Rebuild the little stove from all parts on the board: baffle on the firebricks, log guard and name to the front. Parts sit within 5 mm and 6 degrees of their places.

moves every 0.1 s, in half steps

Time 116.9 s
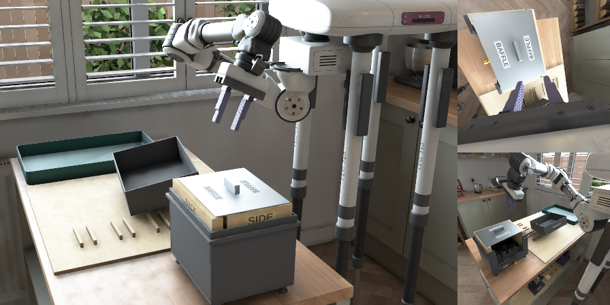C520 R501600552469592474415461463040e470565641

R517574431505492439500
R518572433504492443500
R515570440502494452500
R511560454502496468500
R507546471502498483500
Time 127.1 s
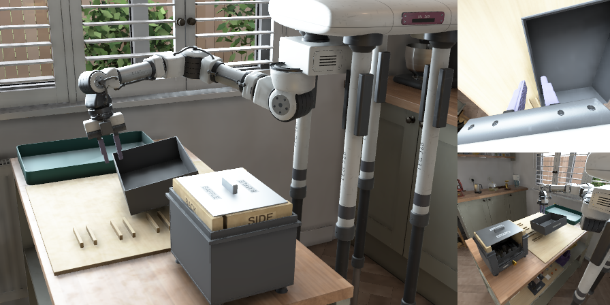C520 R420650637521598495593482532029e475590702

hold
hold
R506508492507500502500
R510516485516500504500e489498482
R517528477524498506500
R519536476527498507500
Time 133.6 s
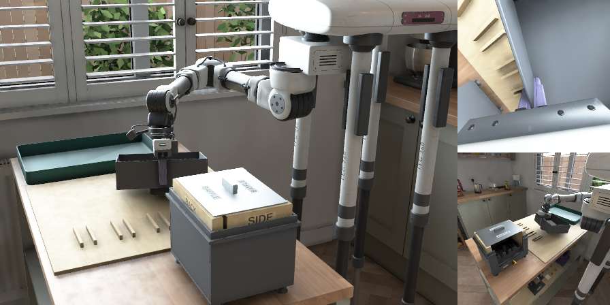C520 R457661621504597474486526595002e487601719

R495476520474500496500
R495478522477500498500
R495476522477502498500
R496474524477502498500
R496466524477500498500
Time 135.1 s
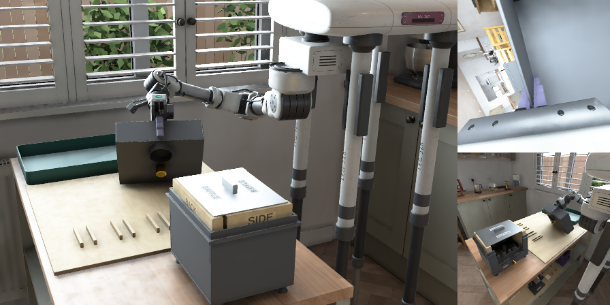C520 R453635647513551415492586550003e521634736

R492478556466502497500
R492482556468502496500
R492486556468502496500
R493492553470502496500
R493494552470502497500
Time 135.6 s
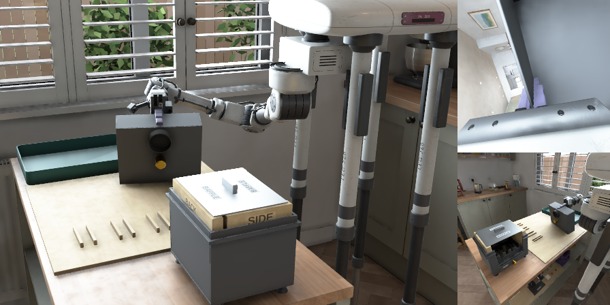C520 R451630660515526405496596526003e526645733

R494500547474502496500
R495502543477502498500
R495506536481502497500
R498508532483502498500
R498508523487502499500
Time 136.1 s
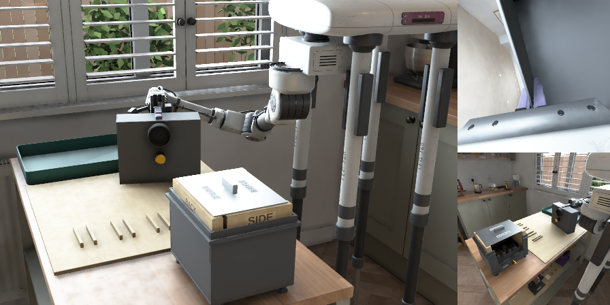C520 R449629672515503401499600503003e528652730

R500510516492500500500
R500510506496500499500
hold
R502508499
hold
hold
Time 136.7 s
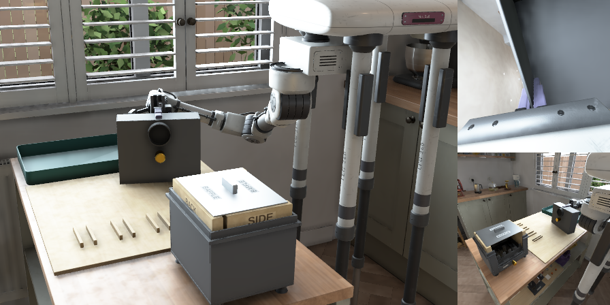C520 R449629674515500401500600500003e528653729

hold
hold
R502506499500500500523
hold
R500502500
R500500500
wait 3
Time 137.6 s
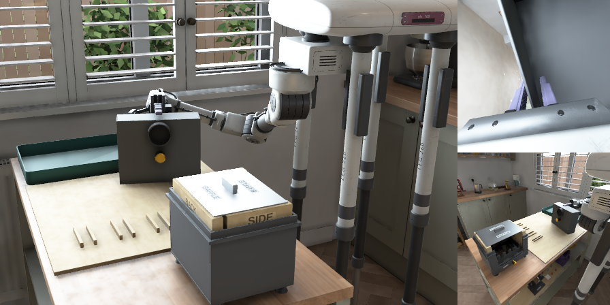C520 R449629674514500401500600500026e528653729

hold
hold
R499502498
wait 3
R499500511
R497500528
R492500550
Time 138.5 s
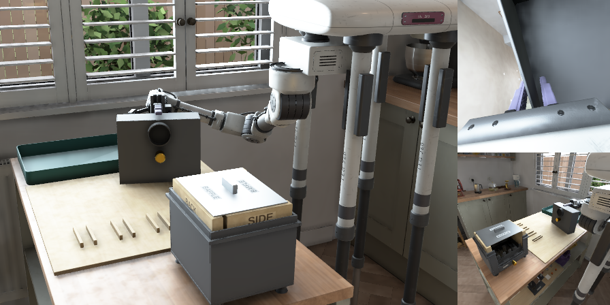C520 R449629676515500401500600500026e528653729

R490500565
R490500573
R490496571
R492484556
R493464537
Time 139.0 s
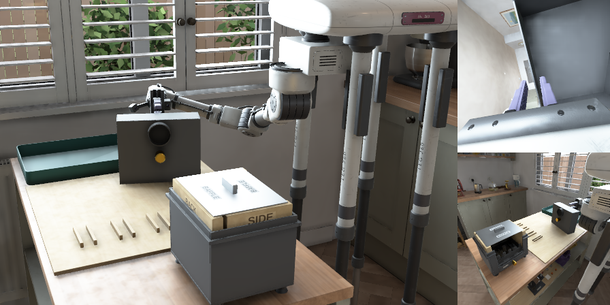C520 R447628691514500401500600500026e524647732

R498432515
R501406502e491450519
R500396494
R500402494
R500426494
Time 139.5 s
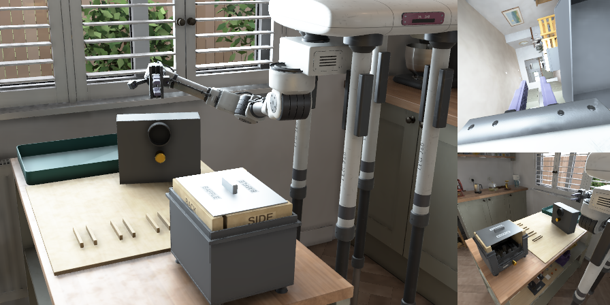C520 R446607694515501401500600501026e522636735

R501452498
R499478498
hold
hold
hold
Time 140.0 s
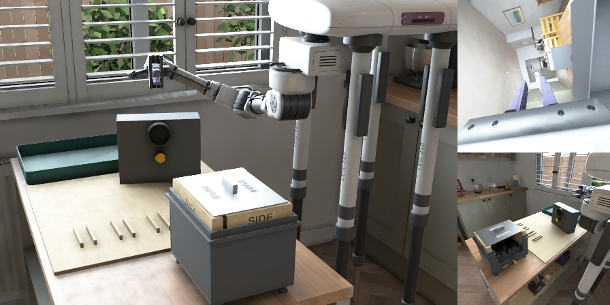C520 R446600693515500401500600500026e521633736

hold
hold
hold
R501500502
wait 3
B499501500
B494505500
B488512500
B481519500
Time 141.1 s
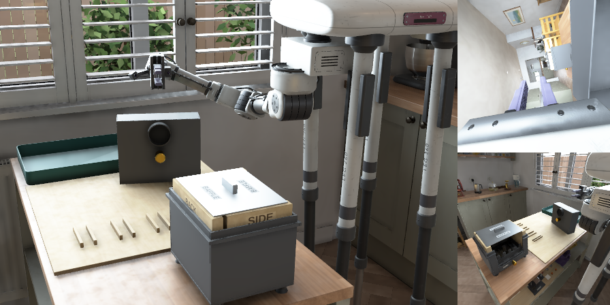C520 R449601693515500401500600500026e523633735

B475525500
B469530500
B464534501
B460538501
B457541501
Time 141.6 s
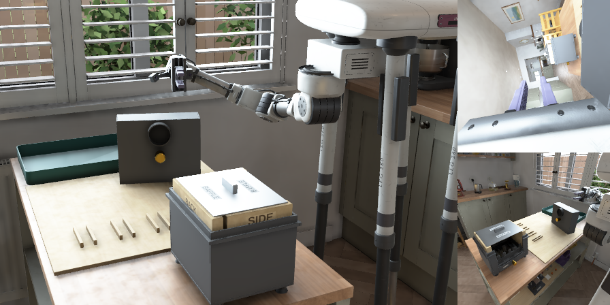C520 R469600683515500401500600500026e543633725

B455544500
B454545500
B454545500
B454544501
B456542501
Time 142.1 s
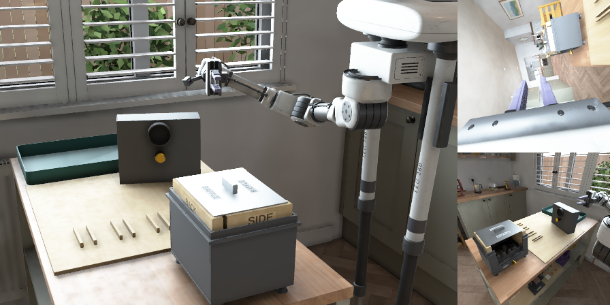C520 R498600669515500401500600500026e572633712

B459539501
B463535500
B468531500
B473526500
B479521500
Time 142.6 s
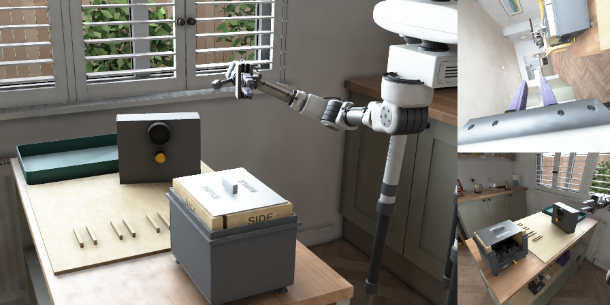C520 R521600658515500401500600500026e595633701

B485515500
B492508500
hold
hold
hold
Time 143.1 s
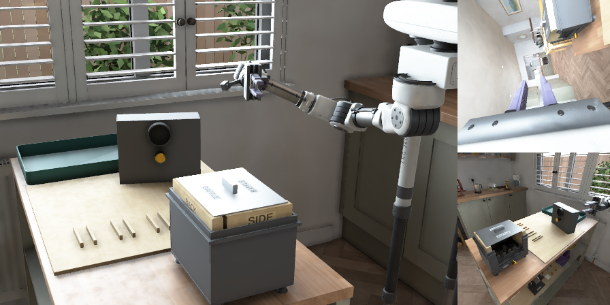C520 R526600656515500401500600500026e600633699

hold
hold
R496496491496504501540
R489488480492510500540
R478478462485520500540
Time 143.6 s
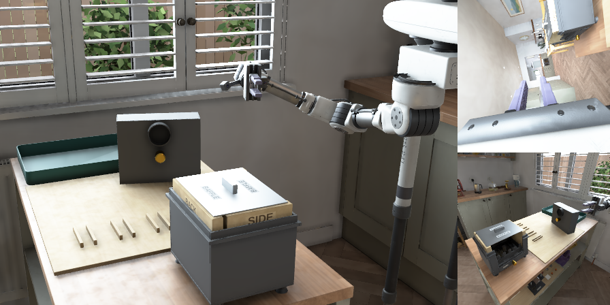C520 R525599654512498401500600498026e601634699

R469470446480528501540
R461466430474538505540
R454464419471544508527
R453468415470548510500
R454472413470550512500
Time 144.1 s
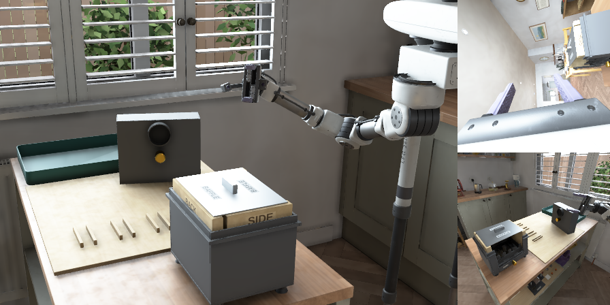C520 R515591636482476405491597478079e606648695

R457478414473552513500
R458482412477554514500
R460486411481556515500
R464490410484556517500
R466494410490556515500
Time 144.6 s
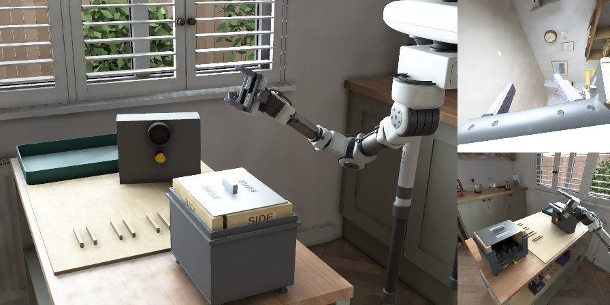C520 R505587614447455428466589469079e606661686

R467496407493556514500
R472498408498556509500e431404535
R476504409503556503500e402386522
R476508409511554493500e377378497
R479508406512552484500e355384461
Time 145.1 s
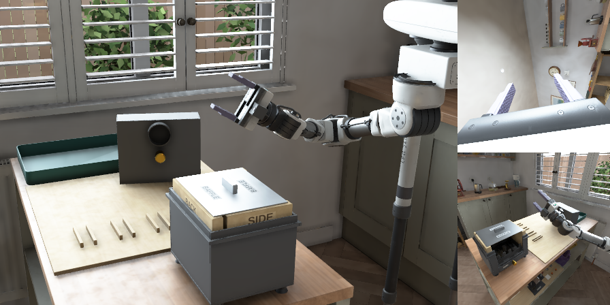C520 R498586594425450457450586486079e587640690

R486506408513546472500
R496508412515538461500
R509506423514524451500
R522504434510510444500
R534502448507494438500
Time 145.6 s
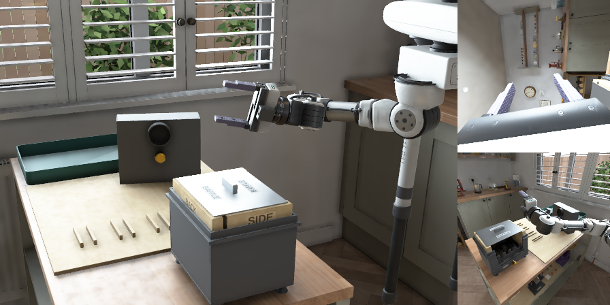C520 R498588571404486478483598511079e557618672

R543502460502480437500
R553502474499468440500
R559502482497460443500e516482521
R561502490497456449500e522500529
R561500496496456453500e523514533
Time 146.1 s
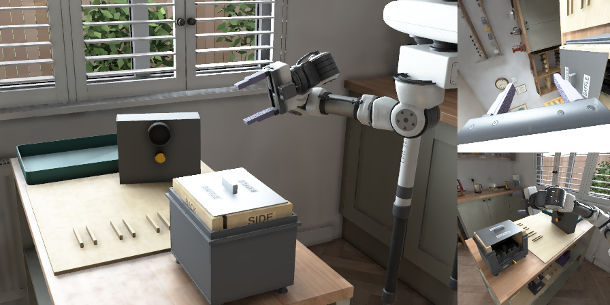C520 R510588564414529457525596514079e557611672

R552502501495462464500e521520525
R536498503496472476500e515516517
R521500501496484486500
R509500502498492492500
R502502501
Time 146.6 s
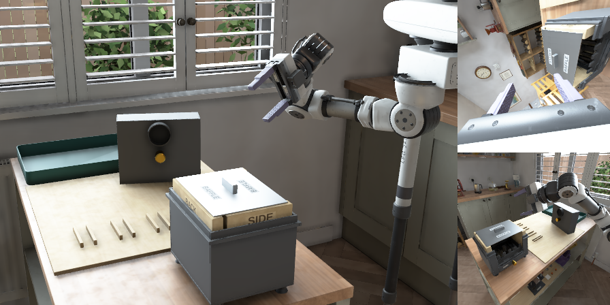C520 R520588564436544437542589520079e560614675

hold
hold
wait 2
R494504508498502501500
R486512516499506502500
R469524533497512503500
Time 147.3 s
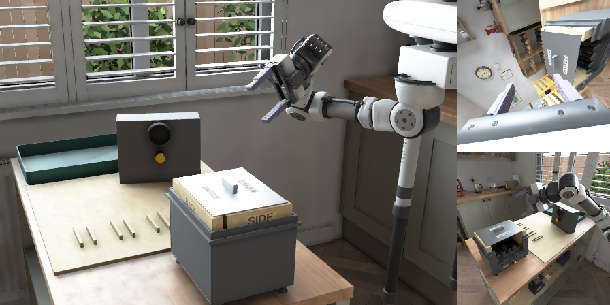C520 R519589566436544437542589518079e561616676

R457534549493520506500
R440542570491530506500
R431548584492538508500
R425548592494544510500e541556522
R425548594497548511500e535550516
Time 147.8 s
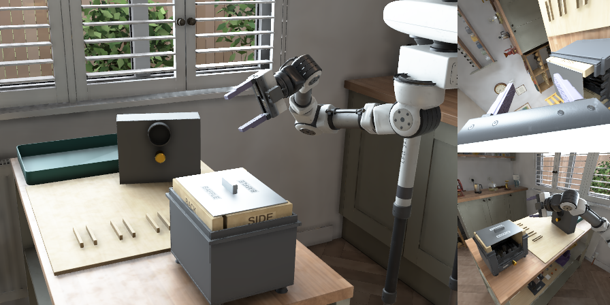C520 R504600583419536454539592502079e570631682

R426546596499550513500e529544509
R426546598499552513500e520540499
R428544597502556514500e511534493
R430544597504558514500
R434544596507560513500
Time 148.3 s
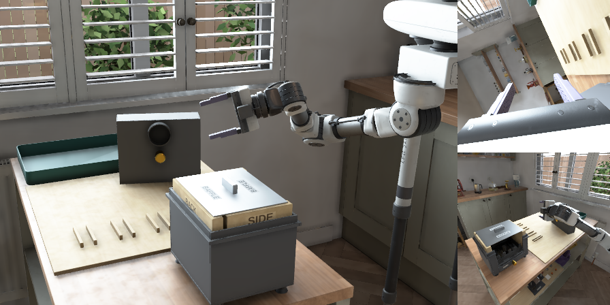C520 R486611607403525496526596486079e575641682

R436544595509560510500
R440544594509562512500e474508474
R441546592511562512500e467500469
R443548591513564509500
R447548590514564507500
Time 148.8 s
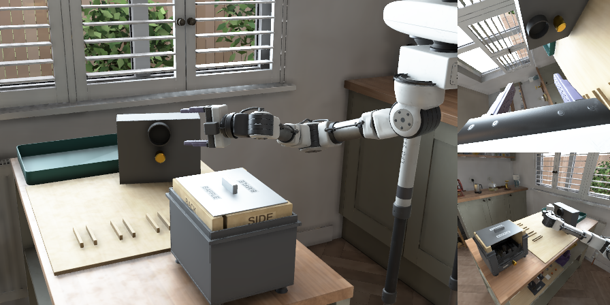C520 R470622631413515547509599486079e569643675

R451552587516564506500
R454554584518564506500
R458554577518558504500
R464548567515548500500e459488447
R473538553510534499500
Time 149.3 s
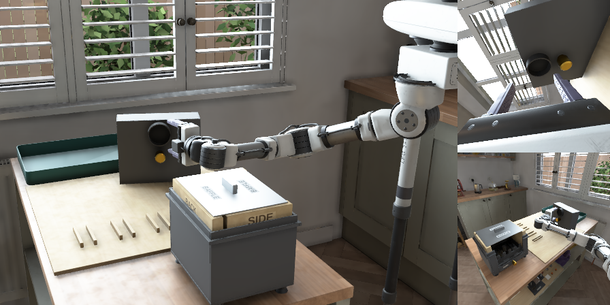C520 R460635650444503583500600497079e558643661

R481526538506520500500
R489516520502510499500
R496506507
hold
R500500500
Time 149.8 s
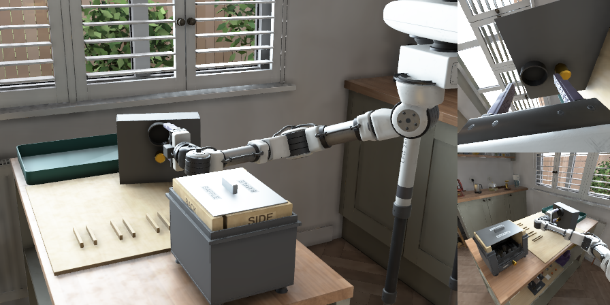C520 R456639657456500590500600500079e555642658

hold
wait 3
R494500508
R490500515498498501500
R482498525
R479498530498498501500
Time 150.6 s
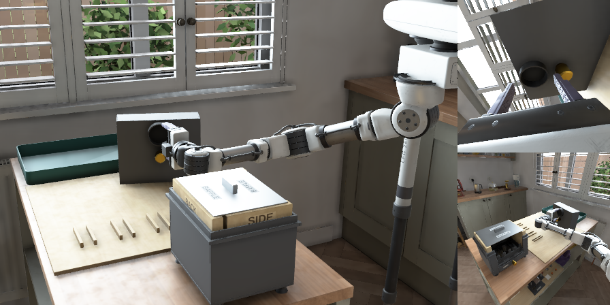C520 R455639659455500589500600500079e556642658

R479498530498498501500
R484500527
R487500522
R489500521500500500497
R491500519
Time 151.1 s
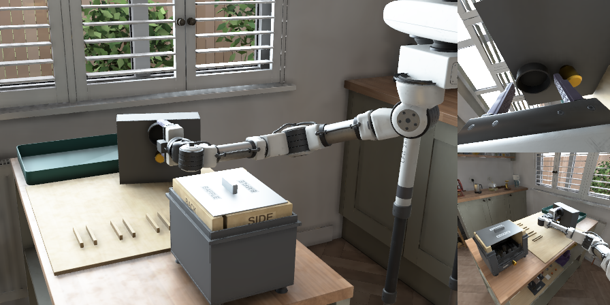C520 R450639666454501589500600499079e556641659

R492500519
R492500517
R491502515
R494500508
R497500503
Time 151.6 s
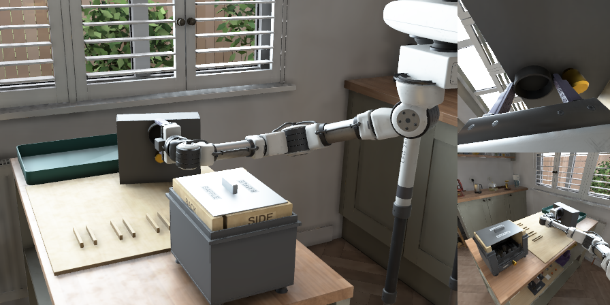C520 R448639670454501589500600499076e555640659

hold
R501502502500500500460
R501502502500500500460
R501500502500500500460
hold
R500500500500500500460
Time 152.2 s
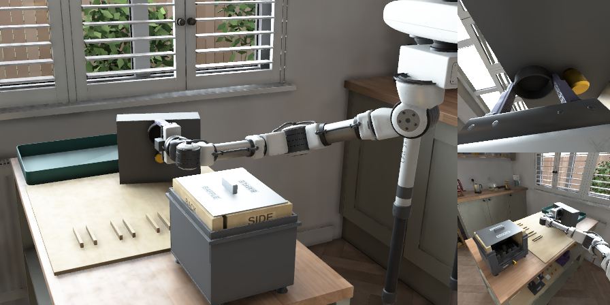C520 R448639670454501589500600499071e556640659

R500500500500500500490
R501500502500500500490
R501500502500500500490
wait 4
R499498504496500501500
R498496509494500500500
R498492517489500499500
R498488523485500498500
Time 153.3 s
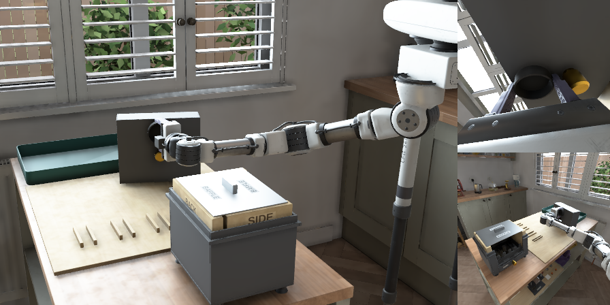C520 R448639671454503589500600496071e556640660

R495486528481500497500
R496486530481500497500e502484514
R496488530481500497500e502482514
R496490530481500499500
R496490532481500497500
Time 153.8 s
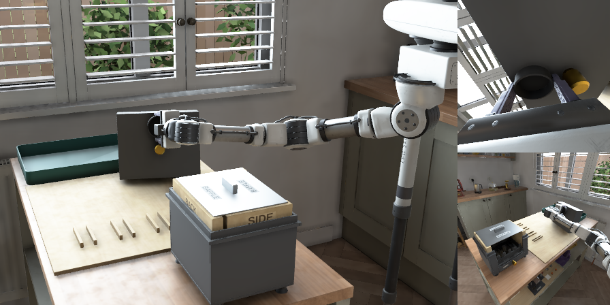C520 R447636679454521586503598478071e556637663

R496492530481500497500
R496494530481500497500
R496494530483500498500
R496496530481500499500
R496496530481500497500
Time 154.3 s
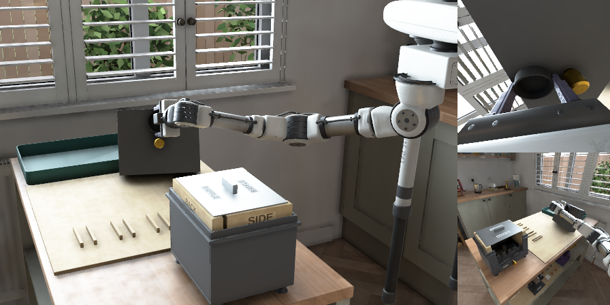C520 R446635686455535582505593464071e556634665

R496498530481500497500
R496498526485500498500
R498492515489500499500
R500486506
R501480502
